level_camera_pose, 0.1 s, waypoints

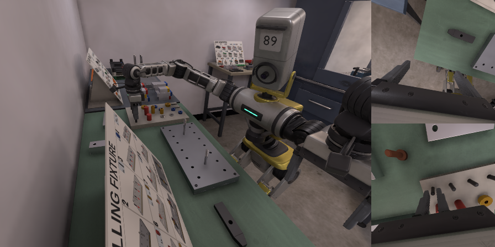R -214 413 767, 0 100 0, -38 0 92, 18. L 284 294 245, 0 100 0, -47 0 88, 110. Base. Camera 449, 3 50 87, 100 -6 0
R446603442500600500462500592018 L571574311500600500453500588110 B500500500

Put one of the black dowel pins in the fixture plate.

R447606442500600500461500592018
